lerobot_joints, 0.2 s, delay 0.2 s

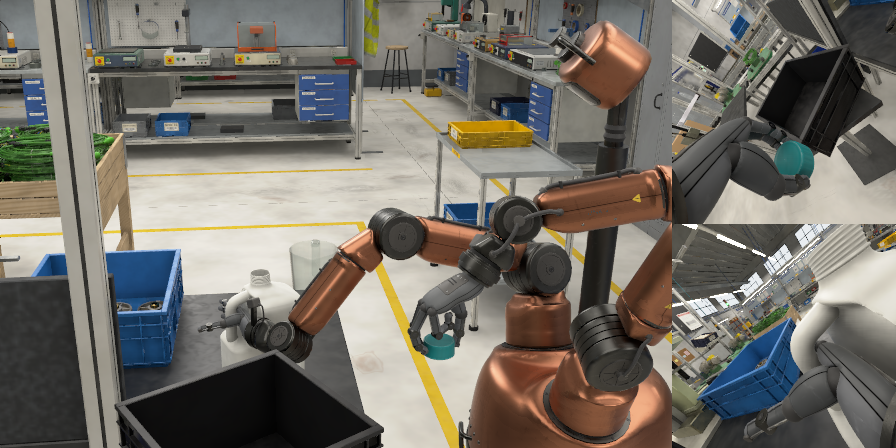R joints -12 69 -11 73 61 -70 48, 721 -223 177, 98 -17 -8, -17 -98 -5, 81, tips 13 -11 103, 22 118 85, 3 123 91, -14 118 86. L joints -4 -21 0 125 -36 44 27, 348 261 357, -1 0 -100, -98 -18 1, 40, tips 12 -13 104, 20 -65 105, 5 -65 105, -8 -36 47. Torso joints 174. Camera 614 1250 897, -11 -94 -33, -99 11 0
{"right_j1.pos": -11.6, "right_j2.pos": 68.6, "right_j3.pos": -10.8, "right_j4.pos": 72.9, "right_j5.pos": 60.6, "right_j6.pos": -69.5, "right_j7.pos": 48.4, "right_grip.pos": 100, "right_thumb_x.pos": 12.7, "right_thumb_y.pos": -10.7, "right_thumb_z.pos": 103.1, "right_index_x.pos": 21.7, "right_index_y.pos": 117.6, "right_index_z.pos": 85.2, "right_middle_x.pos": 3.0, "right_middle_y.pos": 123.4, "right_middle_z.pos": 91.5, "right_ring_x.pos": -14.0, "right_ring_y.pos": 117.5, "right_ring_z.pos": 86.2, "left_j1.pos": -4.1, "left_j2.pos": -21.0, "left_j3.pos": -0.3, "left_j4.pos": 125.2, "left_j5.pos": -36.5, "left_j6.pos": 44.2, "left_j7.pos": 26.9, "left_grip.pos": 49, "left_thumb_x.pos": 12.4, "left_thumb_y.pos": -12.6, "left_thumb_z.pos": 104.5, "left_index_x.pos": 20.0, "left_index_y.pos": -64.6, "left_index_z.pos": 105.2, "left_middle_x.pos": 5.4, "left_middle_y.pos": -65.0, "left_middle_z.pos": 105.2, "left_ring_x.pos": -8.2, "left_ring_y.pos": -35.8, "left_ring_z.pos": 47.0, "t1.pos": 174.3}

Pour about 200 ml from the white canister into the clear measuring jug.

{"right_j1.pos": -11.5, "right_j2.pos": 68.7, "right_j3.pos": -10.8, "right_j4.pos": 72.4, "right_j5.pos": 60.6, "right_j6.pos": -69.2, "right_j7.pos": 48.0, "right_grip.pos": 100, "right_thumb_x.pos": 12.5, "right_thumb_y.pos": -10.3, "right_thumb_z.pos": 103.3, "right_index_x.pos": 21.6, "right_index_y.pos": 117.9, "right_index_z.pos": 84.8, "right_middle_x.pos": 3.1, "right_middle_y.pos": 123.4, "right_middle_z.pos": 91.5, "right_ring_x.pos": -14.1, "right_ring_y.pos": 117.7, "right_ring_z.pos": 86.1, "left_j1.pos": -4.1, "left_j2.pos": -20.9, "left_j3.pos": -0.3, "left_j4.pos": 125.2, "left_j5.pos": -36.5, "left_j6.pos": 44.2, "left_j7.pos": 26.9, "left_grip.pos": 31, "left_thumb_x.pos": 15.8, "left_thumb_y.pos": -45.8, "left_thumb_z.pos": 94.4, "left_index_x.pos": 18.2, "left_index_y.pos": -47.0, "left_index_z.pos": 101.3, "left_middle_x.pos": 4.3, "left_middle_y.pos": -48.1, "left_middle_z.pos": 100.2, "left_ring_x.pos": -8.2, "left_ring_y.pos": -35.8, "left_ring_z.pos": 46.9, "t1.pos": 174.3}
